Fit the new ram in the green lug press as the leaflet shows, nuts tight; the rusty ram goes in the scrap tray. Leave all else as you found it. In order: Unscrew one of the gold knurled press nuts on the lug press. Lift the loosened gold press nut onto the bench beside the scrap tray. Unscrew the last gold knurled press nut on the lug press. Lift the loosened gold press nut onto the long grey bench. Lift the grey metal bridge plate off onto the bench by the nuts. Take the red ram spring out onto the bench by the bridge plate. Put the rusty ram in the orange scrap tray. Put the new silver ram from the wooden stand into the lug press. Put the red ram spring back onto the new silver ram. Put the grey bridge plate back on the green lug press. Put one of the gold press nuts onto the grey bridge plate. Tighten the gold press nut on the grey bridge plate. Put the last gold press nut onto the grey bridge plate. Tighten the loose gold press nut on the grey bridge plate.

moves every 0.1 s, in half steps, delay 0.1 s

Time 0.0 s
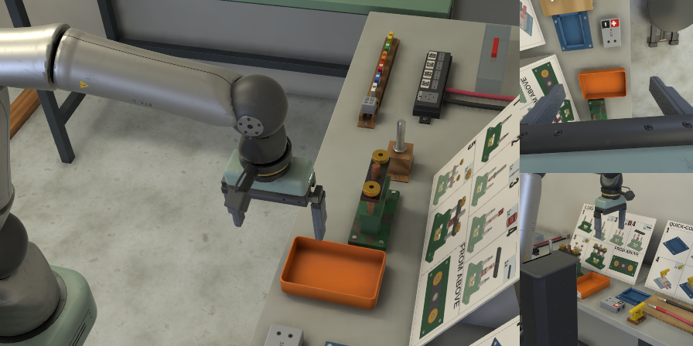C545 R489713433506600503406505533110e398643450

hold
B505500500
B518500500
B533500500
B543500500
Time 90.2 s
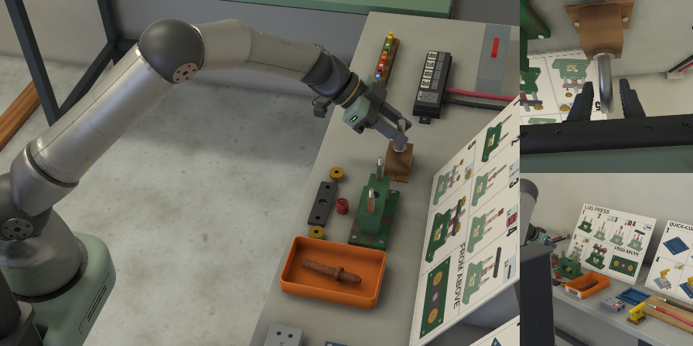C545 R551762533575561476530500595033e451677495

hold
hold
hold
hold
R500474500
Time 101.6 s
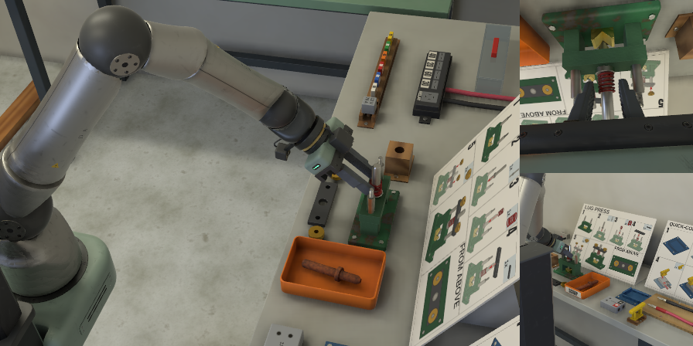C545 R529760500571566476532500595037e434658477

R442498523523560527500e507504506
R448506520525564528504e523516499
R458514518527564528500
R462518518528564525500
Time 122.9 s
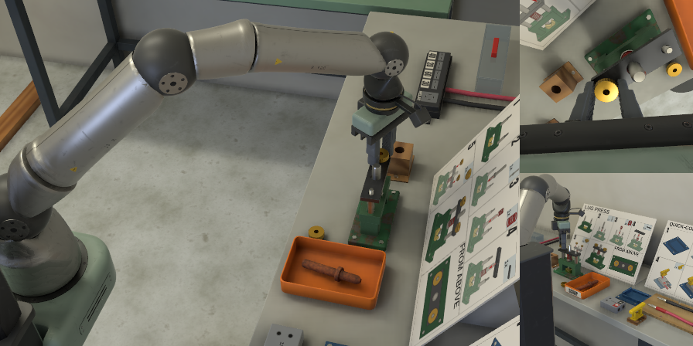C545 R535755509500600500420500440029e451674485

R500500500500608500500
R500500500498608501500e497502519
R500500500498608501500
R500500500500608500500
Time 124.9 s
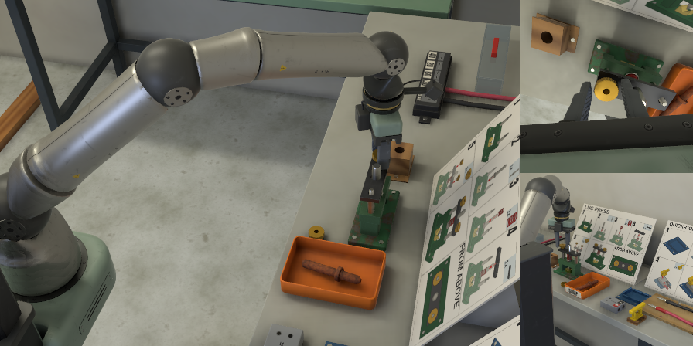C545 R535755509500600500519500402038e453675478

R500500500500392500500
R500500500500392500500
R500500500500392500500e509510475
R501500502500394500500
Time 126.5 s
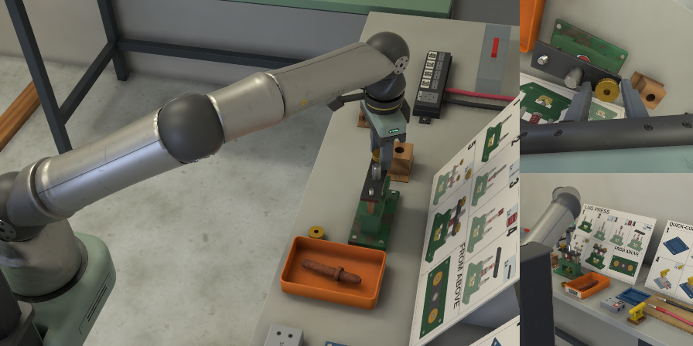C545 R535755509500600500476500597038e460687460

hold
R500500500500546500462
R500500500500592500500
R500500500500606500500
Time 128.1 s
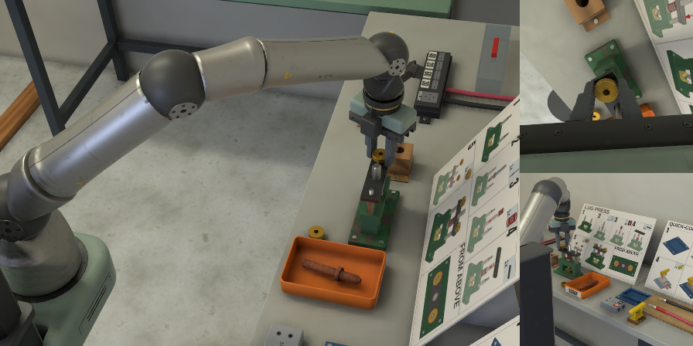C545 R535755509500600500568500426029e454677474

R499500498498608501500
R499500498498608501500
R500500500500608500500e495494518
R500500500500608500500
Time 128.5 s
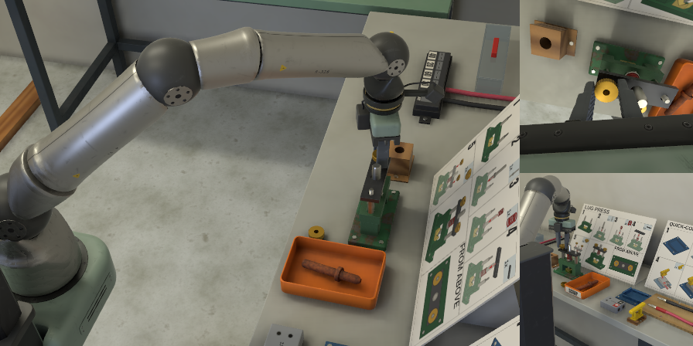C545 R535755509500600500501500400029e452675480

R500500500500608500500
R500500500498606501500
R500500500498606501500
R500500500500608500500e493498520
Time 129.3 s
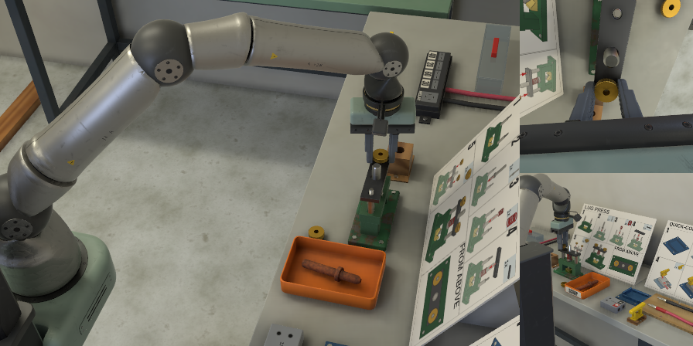C545 R535755509500600500402500519029e450674490

R500500500500592500510
R500500500500514500500
R500500500500432500500
R501498497500398500500
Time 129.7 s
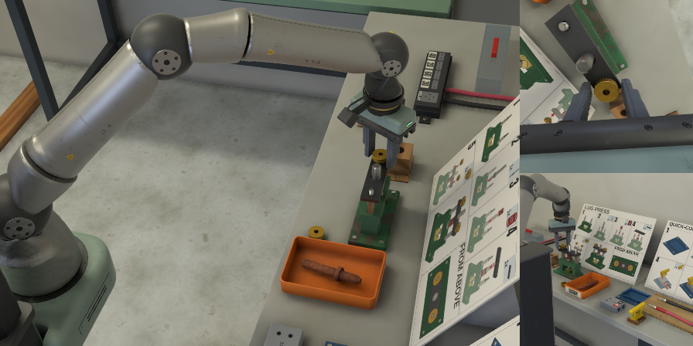C545 R535755509500600500424500566039e449674493

R500500500500392500500
R499500503500392500500e507500471
R500500500500392500500
R501500497500392500500
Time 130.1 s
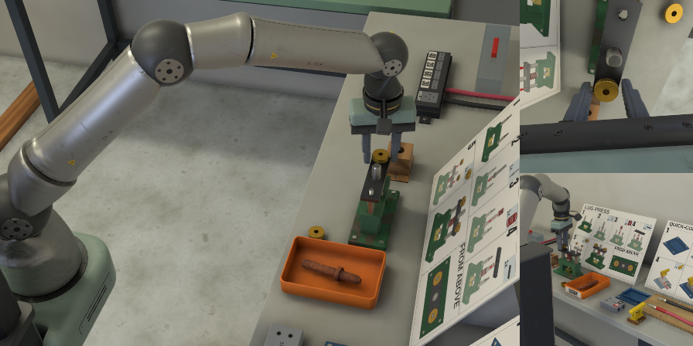C545 R535755509500600500400500491039e450674488

R500500500501392502500
R498500501501392502500
R500500500500394500500
R500500500500394500500e508506473
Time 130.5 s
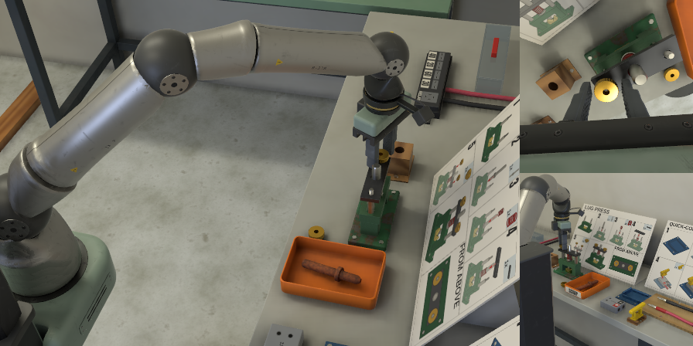C545 R535755509500600500440500420039e451674483

R500502500500392500500
R502500499500392500500
R499500503500392500500
R500502500500392500500
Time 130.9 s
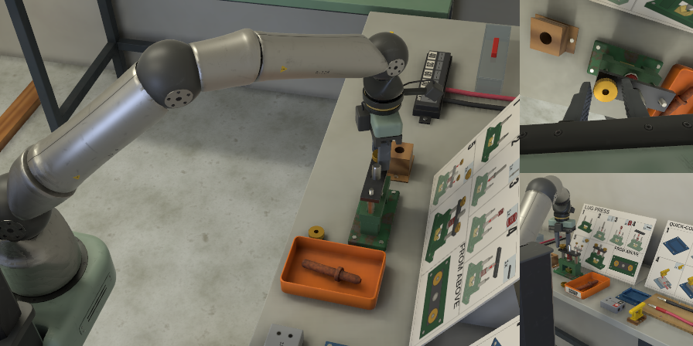C545 R535755509500600500519500402039e453675478

R499500498500392500500e509510475
R500500500500392500500
R500500500500392500500
R500500500500394500500
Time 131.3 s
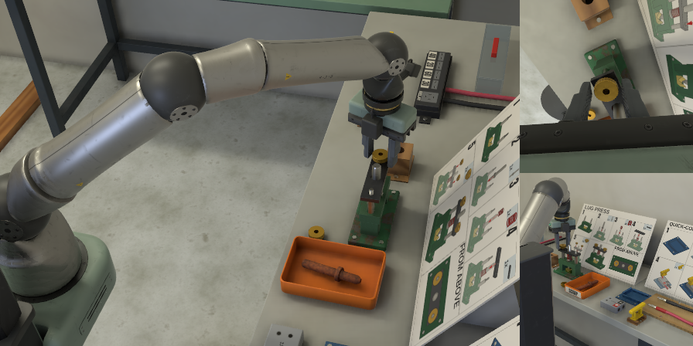C545 R535755509500600500586500449039e454677472

R500500500500394500500e509514476
R500500500500392500500
R500500500500392500500
R500500500500392500500
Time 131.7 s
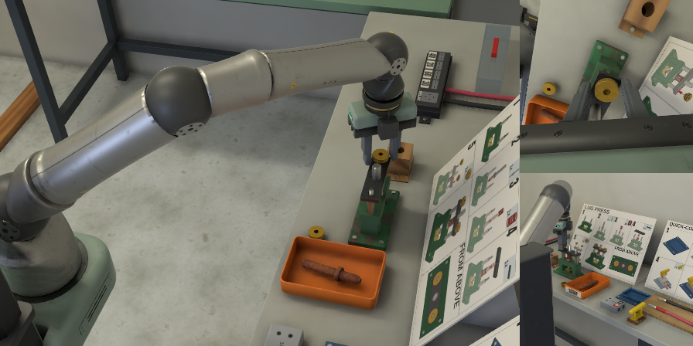C545 R535755509500600500596500529039e456680468

R500502500500392500500
R500502500500394500500e510518478
R500500500500394500500
R500500500500392500500
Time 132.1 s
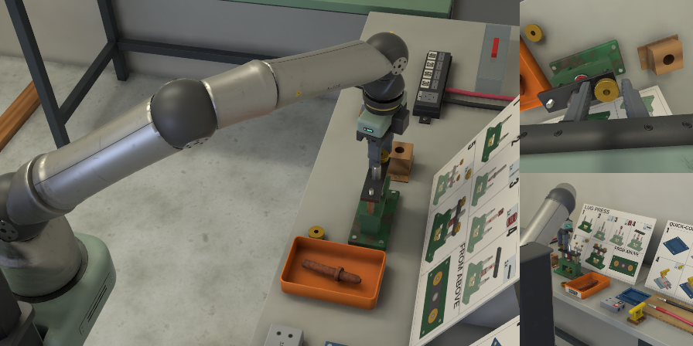C545 R535755509500600500543500590039e458683463

R501498502500400500500
R500500500500438500500
hold
hold
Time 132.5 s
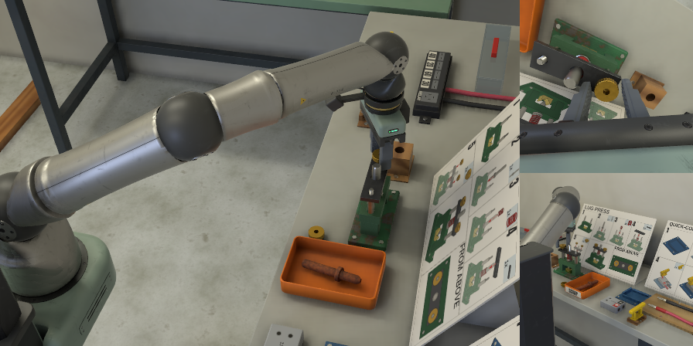C545 R535755509500600500476500597039e459686461

hold
R500500500500546500461e499498503
R500500500500592500500
R500500500500608500500
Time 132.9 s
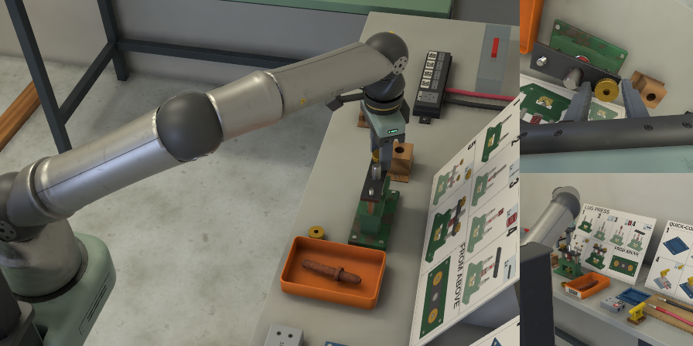C545 R535755509500600500490500599033e459686461

R500500500500608500500
R500500500500608500500
R500500500500608500500e494488516
R500500500500608500500
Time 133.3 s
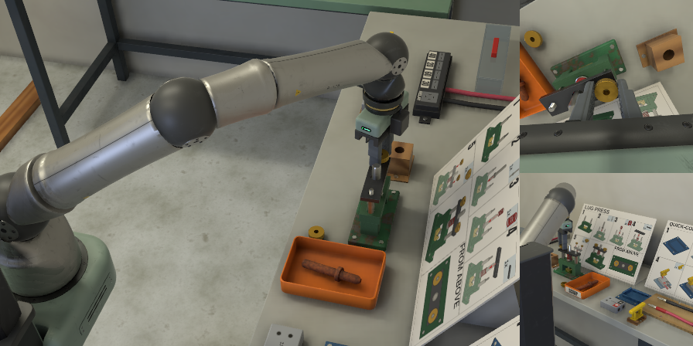C545 R535755509500600500567500575029e457682465

R500500500500608500500
R500500500500608500500
R500500500498606501500
R500500500498606501500e495492518
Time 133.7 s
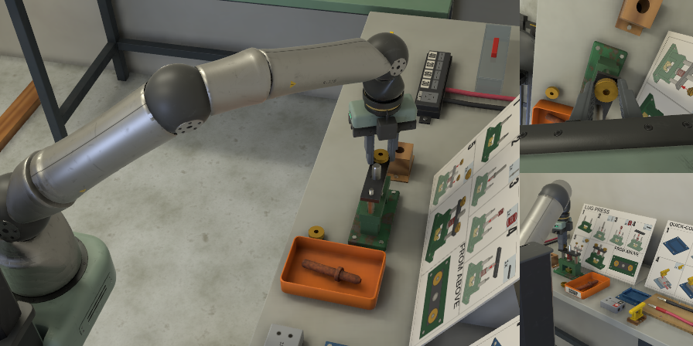C545 R535755509500600501600500500029e455679470

R500500500500608500500
R500500500500608500500
R500500500500608500500
R500500500500608500500
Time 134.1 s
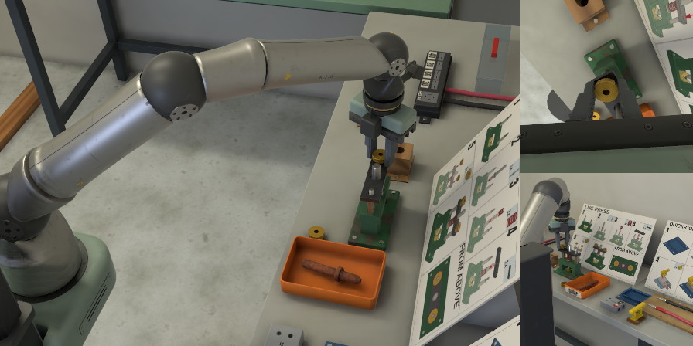C545 R535755509500600500568500426028e454677474

R500500500500608500500
R500500500500608500500e495494518
R500500500500608500500
R500500500500608500500
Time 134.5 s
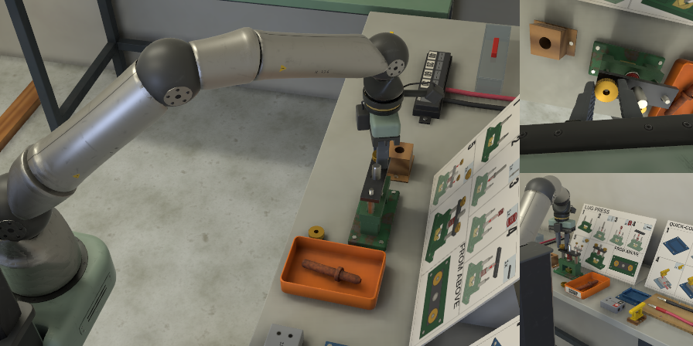C545 R535755509500600500491500400028e452675479

R500500500500608500500
R500500500500608500500
R500500500500606500500e495498519
R500500500498606501500
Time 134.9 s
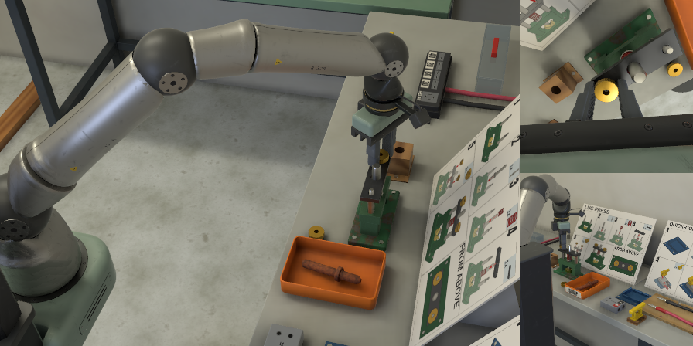C545 R535756509500600500420500440028e451674485

R500500500498608501500
R500500500500608500500
R500500500500608500500
R500500500500608500500e497500519
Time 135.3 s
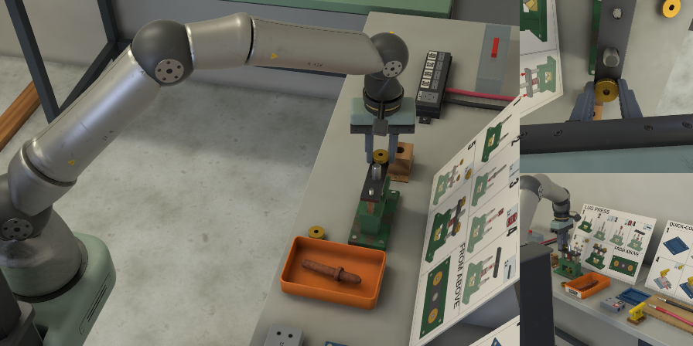C545 R535756509500600500402500519028e450674490

R500500500500592500510
R500500500500516500500
R500500500500434500500
R501500497500398500500
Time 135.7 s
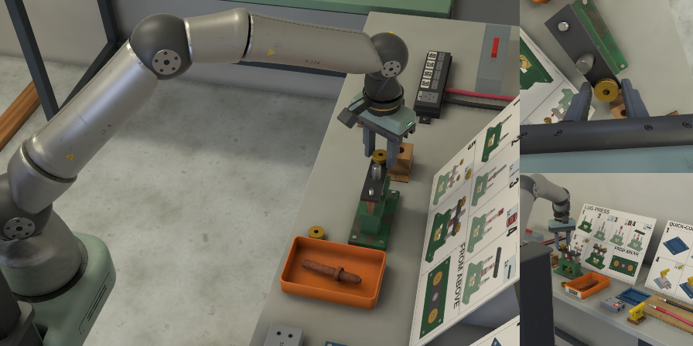C545 R535756509500600500425500566038e449674493

R500500500500390500500
R500500500500392500500e507502471
R500500500500392500500
R500500500500392500500
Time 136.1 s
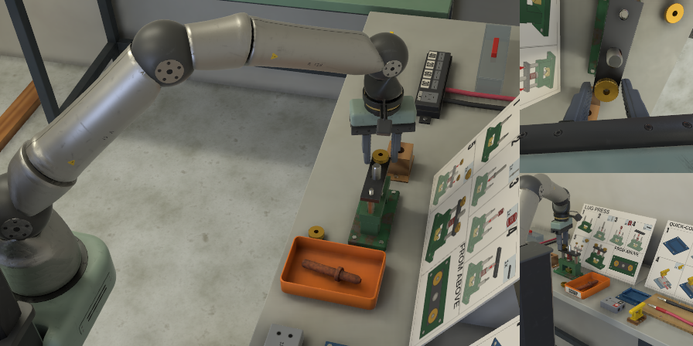C545 R535756509500600500400500491038e450674488

R498500501500392500500
R500500500501394502500
R500500500501394502500
R500500500500392500500e508506473
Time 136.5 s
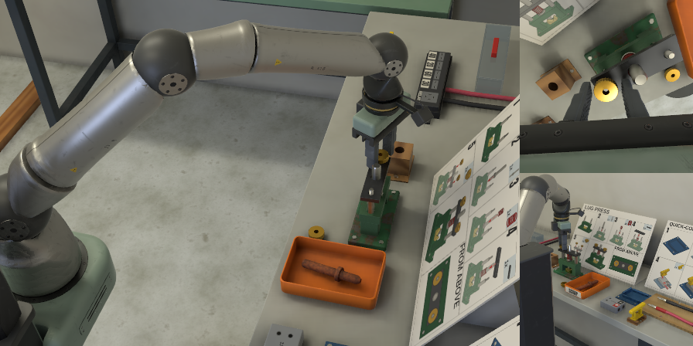C545 R535755509500600500440500420038e451674483

R500500500500392500500
R500500500500392500500
R500502500500394500500
R499500498500394500500
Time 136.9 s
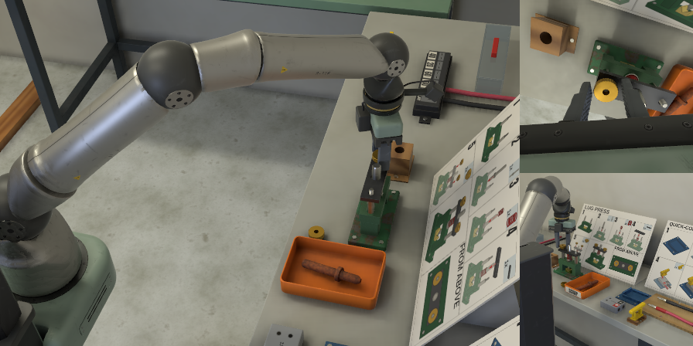C545 R535756509500600500519500402038e453676478

R500500500500392500500e510510472
R500500500500392500500
R500500500500392500500
R501500502500392500500
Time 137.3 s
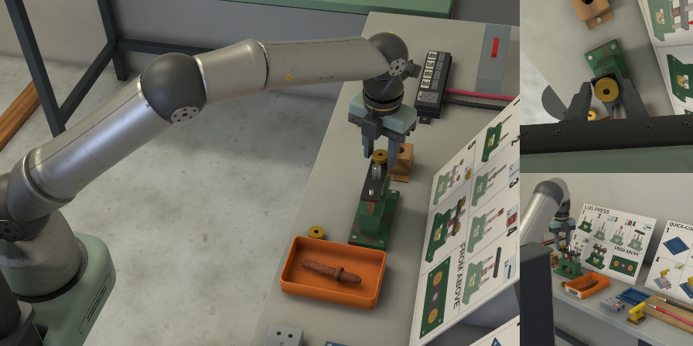C545 R535756509500600500585500448038e455678472

R500500500500392500500
R499502498500392500500e509514476
R500500500500392500500
R500500500500394500500
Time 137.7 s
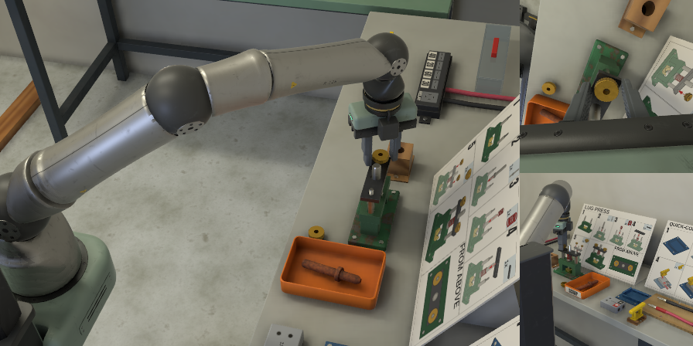C545 R535756509500600500598500519038e456680468

R500500500500400500500
R500500500500438500500
R501500502500480500500
hold
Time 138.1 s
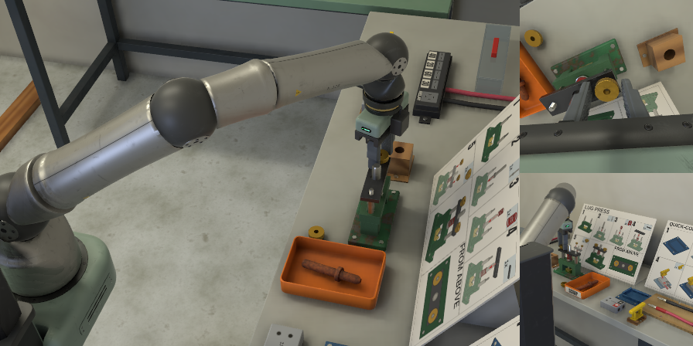C545 R535755509500600500556500583038e458683464

R500500500500500500462
hold
hold
hold
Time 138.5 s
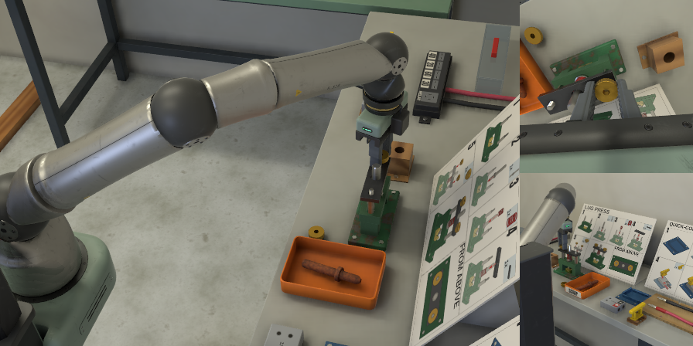C545 R535756509500600500555500583027e458683465

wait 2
R500500500500548500500e499498503
R500500500500594500500
R500500500500606500500
R500500500500606500500
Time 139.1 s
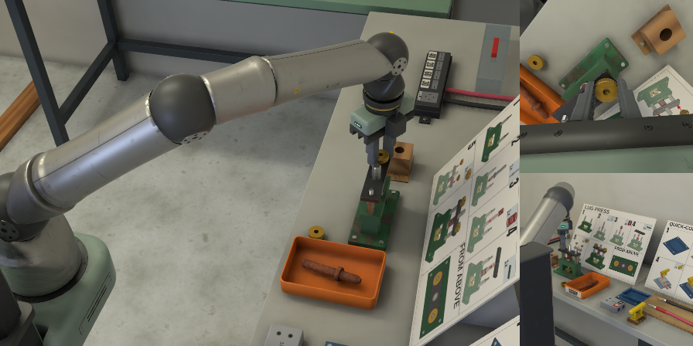C545 R535756509500600500586500550027e457682466

R500500500500608500500
R500500500500608500500e492488517
R500500500500606500500
R500500500500606500500
